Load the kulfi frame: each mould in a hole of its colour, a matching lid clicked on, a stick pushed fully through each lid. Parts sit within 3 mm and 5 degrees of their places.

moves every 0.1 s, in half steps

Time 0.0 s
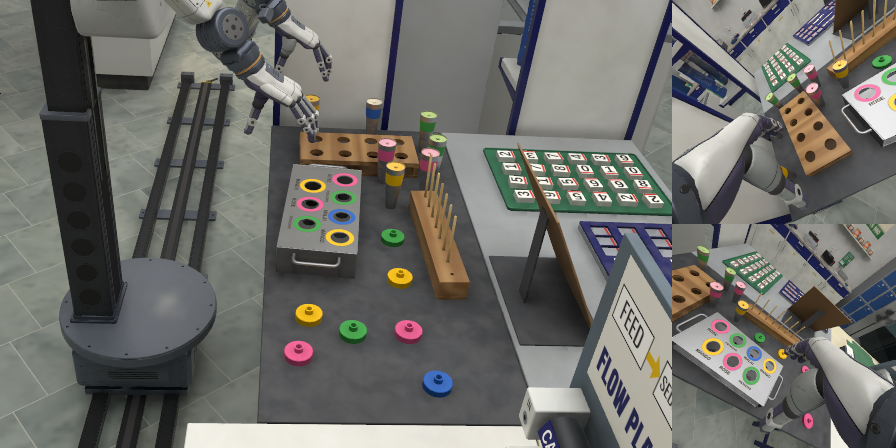C534 R486664568500600500600500505096t515488623i521606624m504606625r487607622l472604602e405558558 L493680669500600500400500495096t515512623i521394624m504394625r487393622l472396602e443684727

hold
R500494500e500494500 L500494500
R500480500e500480500 L500480500e500480500
R500464500e501462502 L500462500e500464500
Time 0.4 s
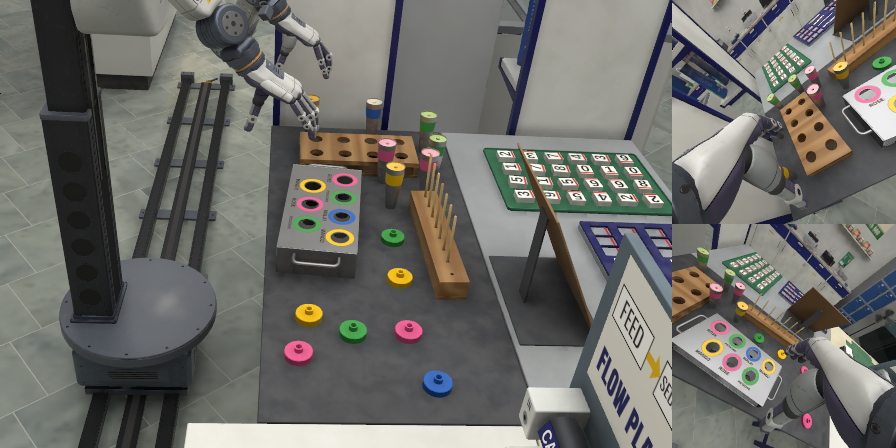C534 R486662568500600500600500505096t515488623i521606624m504606625r487607622l472604602e405556558 L493677669500600500400500495096t515512623i521394624m504394625r487393622l472396602e443682727

R500454500e504450505 L500454500e502454499
R500452500e501452502 L500454500e500454500
R500464500e496468493 L500464500e498462501
R500480500e495484491 Le496478501
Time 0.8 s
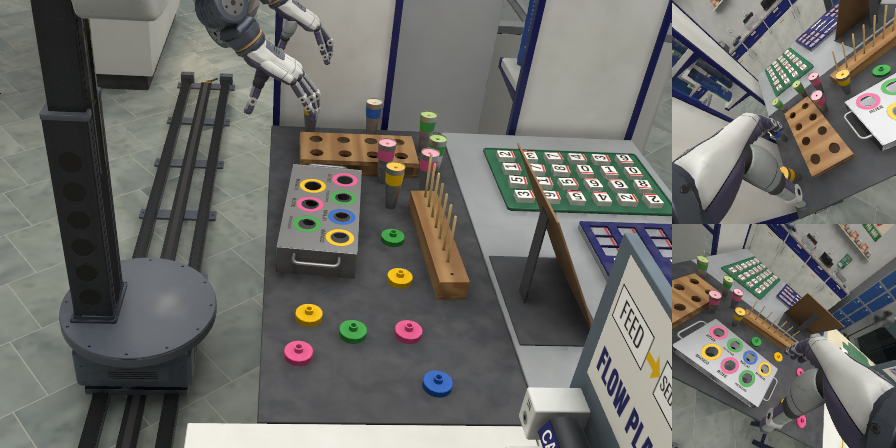C534 R486653569500600500600500505096t515488623i521606624m504606625r487607622l472604602e406547558 L493669669500600500400500495096t515512623i521394624m504394625r487393622l472396602e443674727

Re499496496
hold
hold
hold
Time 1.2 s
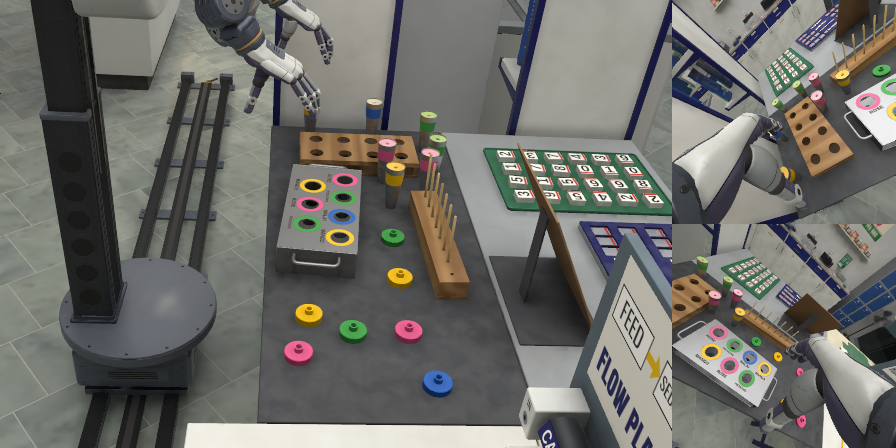C534 R486653568500600500600500505096t515488623i521606624m504606625r487607622l472604602e405547558 L493669669500600500400500495096t515512623i521394624m504394625r487393622l472396602e442673727

hold
hold
Ri501500500r500494501l500499500
Ri502500500m501500500r500467498l502482507
Rm502500500r502438474l505451500
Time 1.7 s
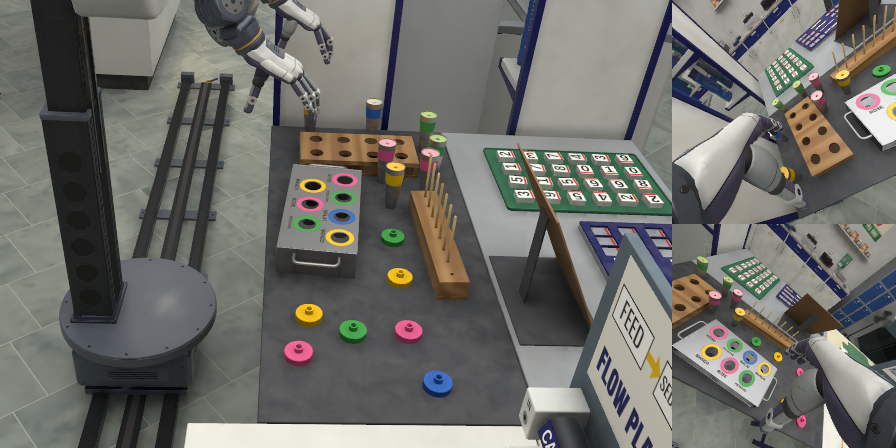C534 R486653568500600500600500505096t515488623i522605624m504606625r487597623l472600604e405547558 L493669669500600500400500495096t515512623i521394624m504394625r487393622l472396602e442673727

Ri502500500m502500500r502443453l507437475
Rr503467451l505454453
Rr502492470l503481460
Rr500499490l500499479
